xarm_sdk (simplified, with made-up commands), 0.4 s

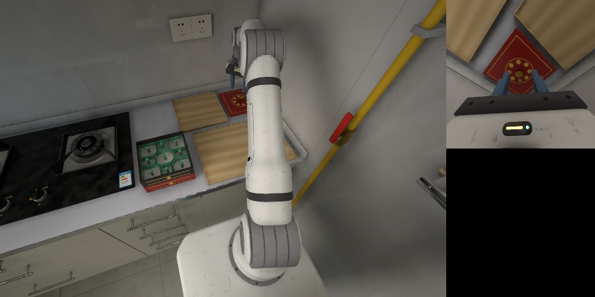R 718 -197 110, 0 0 -100, 68 73 0, 46. Base. Camera -6 126 688, 57 -19 -80, -32 -95 0
arm.set_servo_cartesian([717.5, -196.6, 110.4, -180.0, -0.3, 137.0])
arm.set_gripper_position(357)
base.move(0.0, 0.0, 0.0)

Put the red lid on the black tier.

arm.set_servo_cartesian([738.0, -227.8, 80.1, -180.1, 0.3, 135.7])
base.move(-0.1, 0.0, 0.0)
